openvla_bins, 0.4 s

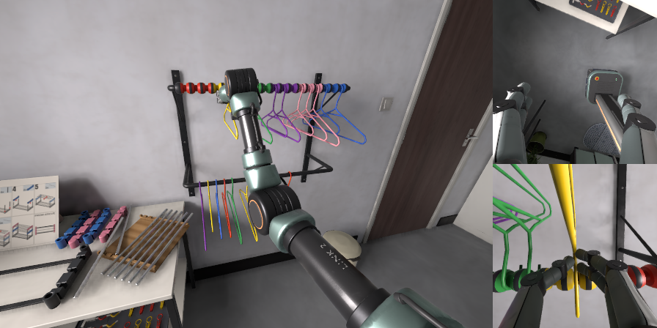R -66 -248 676, -22 -20 96, -97 9 -21, 1, tips 0 -9 146, 12 9 147, -12 9 147. L -494 280 80, 0 92 39, 87 -20 46, 126, tips 0 75 145, 12 -74 147, -12 -74 147. Base. Head -30 23. Camera 642, 0 -92 -39

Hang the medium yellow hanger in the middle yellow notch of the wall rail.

125 143 146 126 128 130 0 128 128 128 128 128 128 128 128 128 128 128 128 128 128 128 255 128 128 128 128 128 128 128 128 128 128 128 128 128 128
